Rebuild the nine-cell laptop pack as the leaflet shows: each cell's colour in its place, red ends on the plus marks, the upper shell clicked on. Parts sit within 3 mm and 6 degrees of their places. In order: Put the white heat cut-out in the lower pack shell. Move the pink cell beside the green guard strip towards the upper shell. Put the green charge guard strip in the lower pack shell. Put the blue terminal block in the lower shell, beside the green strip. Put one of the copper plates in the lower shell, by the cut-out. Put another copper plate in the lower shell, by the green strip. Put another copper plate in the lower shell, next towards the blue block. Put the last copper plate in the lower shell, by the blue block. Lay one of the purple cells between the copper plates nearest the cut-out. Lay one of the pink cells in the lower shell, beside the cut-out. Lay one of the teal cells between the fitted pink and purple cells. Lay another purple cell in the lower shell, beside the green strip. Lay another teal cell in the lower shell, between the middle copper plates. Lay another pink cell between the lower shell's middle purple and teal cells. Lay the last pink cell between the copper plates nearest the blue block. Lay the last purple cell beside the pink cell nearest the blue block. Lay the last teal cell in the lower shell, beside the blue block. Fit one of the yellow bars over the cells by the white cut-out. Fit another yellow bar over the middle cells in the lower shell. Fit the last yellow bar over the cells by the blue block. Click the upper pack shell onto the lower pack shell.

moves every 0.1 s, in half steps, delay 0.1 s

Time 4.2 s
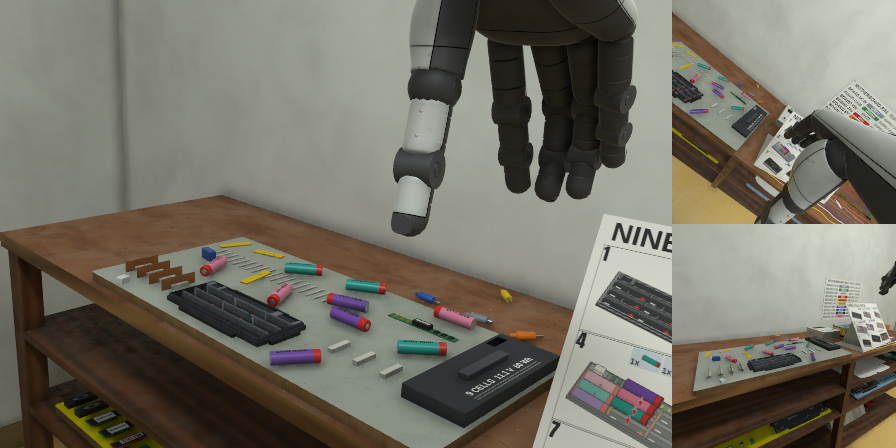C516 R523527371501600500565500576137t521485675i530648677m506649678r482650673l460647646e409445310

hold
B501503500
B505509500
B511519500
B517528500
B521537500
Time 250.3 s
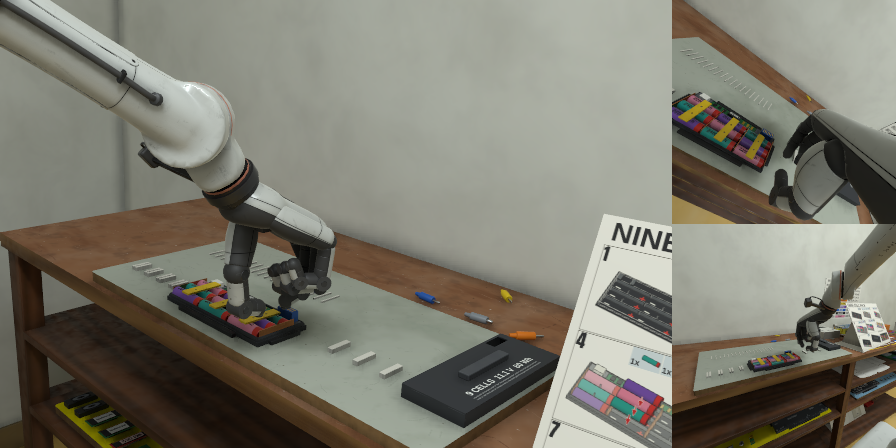C516 R484592464501600501575499566011t525543655i525590657m509561605r486557594l470555584e381483393

R562498485497540499500
R562498485497540499500
R565498484499544498500
R571498481499548498500
R582496480498554496500
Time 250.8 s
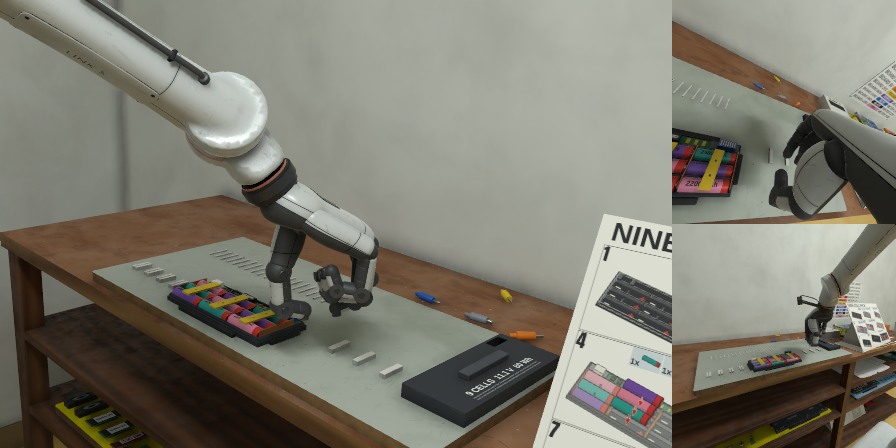C516 R500592461500600501594500534011t525543655i525590657m509561605r486557594l470555584e391482398

R591496478496560497500
R601494475496566497500
R609496472496572497500
R615496471496576497500
R617496472496578497500
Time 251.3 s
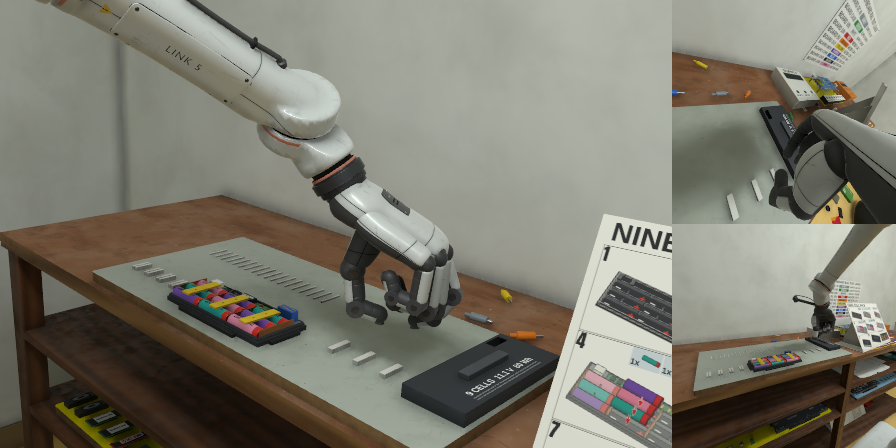C516 R525591455499600501597501477011t525543655i525590657m509561605r486557594l470555584e410485409

R603498474496568497500
R575498481496550497500
R545498487498532496500
R519498493
R504500498499504498500
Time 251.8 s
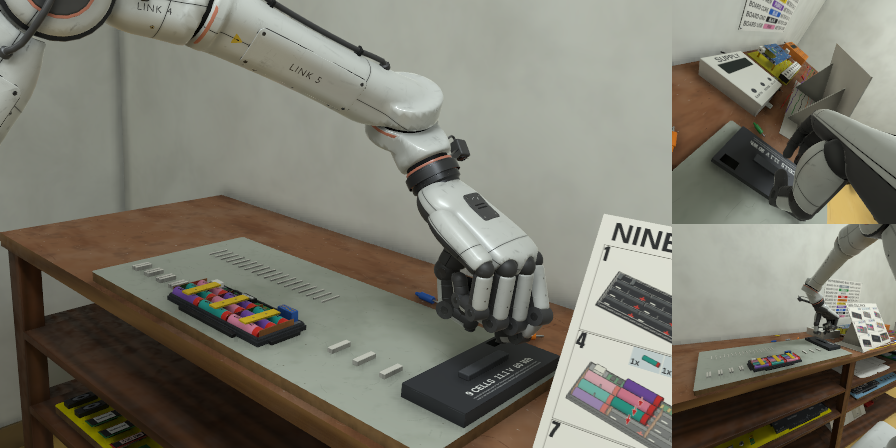C516 R548590449500600501572500430011t525543655i525590657m509561605r486557594l470555584e433496421

hold
hold
R497516499
R496534497499500498500
R496544497
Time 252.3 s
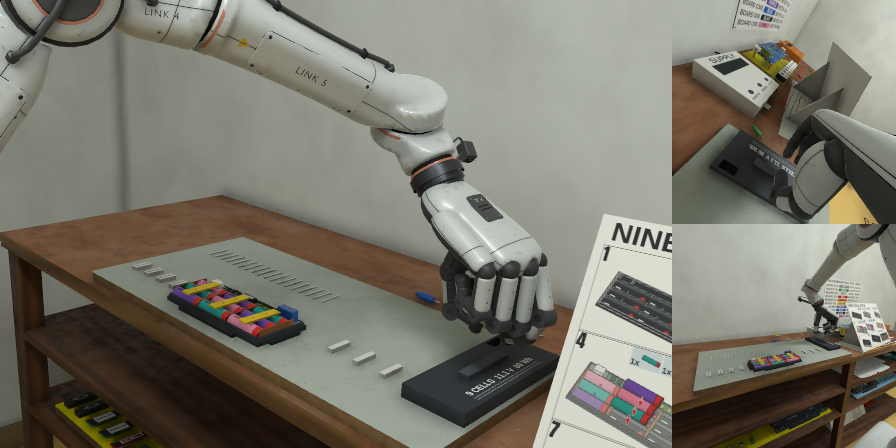C516 R549591449501600500571499429011t525543655i525590657m509561605r486557594l470555584e435497422

R497538499
R499528498
R499520498
hold
R497504499
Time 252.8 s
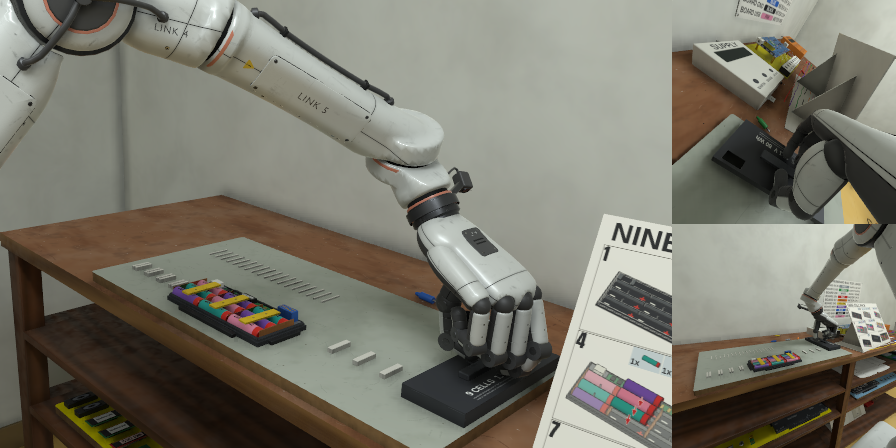C516 R549601449502600500571499429011t525543655i525590656m509561605r486557594l470555584e437499423

hold
R497502499i500501501
Rt499503500i500498501
Rt499505500i500496501
hold
Rt500499499i500495500
Ri501495500
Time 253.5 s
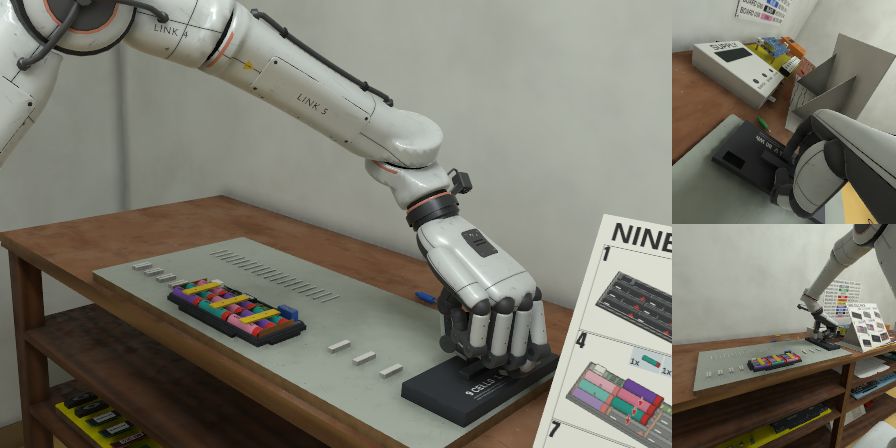C516 R549601449502600500571498429007t524546655i525587657m509561605r486557594l470555584e437499423

Ri501495500
Ri500495500
Ri500495500
Ri500496500
Ri500496500
